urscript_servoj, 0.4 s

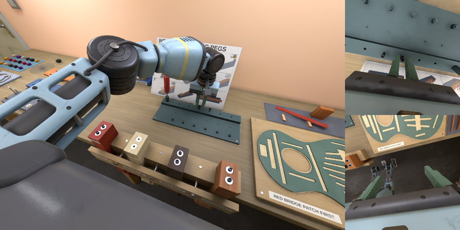R joints 39 114 23 126 131 -102 43, 291 -365 302, 0 0 -100, 0 -100 0, 110. L joints 125 3 -114 50 112 -78 44, 632 52 46, -1 1 -100, 0 100 1, 15. Torso joints 406. Base. Head 20 48. Camera 188 27 449, 63 23 -74, 34 -94 0
servoj([0.6854, 1.9925, 0.4031, 2.2007, 2.2911, -1.7793, 0.7497]) # right
rq_move(0) # right
servoj([2.1741, 0.0443, -1.9909, 0.8779, 1.9498, -1.3606, 0.7626]) # left
rq_move(219) # left
set_torso([0.406])
set_base([0.000, 0.000, 0.0000])
set_head([0.3497, 0.8391])

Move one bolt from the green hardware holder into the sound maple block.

servoj([2.1766, 0.0448, -1.9896, 0.8791, 1.9502, -1.3628, 0.7631]) # left
rq_move(254) # left
set_base([0.000, 0.000, -0.0001])
set_head([0.3486, 0.8389])
